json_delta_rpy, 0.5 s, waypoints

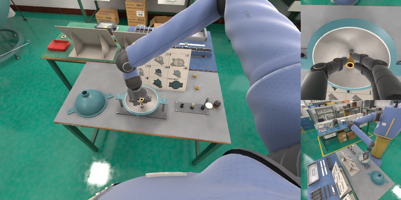R 639 -80 118, 18 -12 -97, 38 92 -5, 13, tips 0 -20 176, 15 11 176, -15 20 178. Head -13 55. Camera 128 -21 871, 55 -13 -82, -23 -97 0

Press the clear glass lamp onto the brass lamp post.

{"arm": {"position": {"x": 0.1, "y": 0.2, "z": -0.2}, "grip": 0.24, "thumb": {"thumb_x": 0.0, "thumb_y": -11.1, "thumb_z": 0.0}, "index": {"index_x": 0.0, "index_y": 17.3, "index_z": 2.2}, "middle": {"middle_x": 0.0, "middle_y": 8.8, "middle_z": 0.0}}}
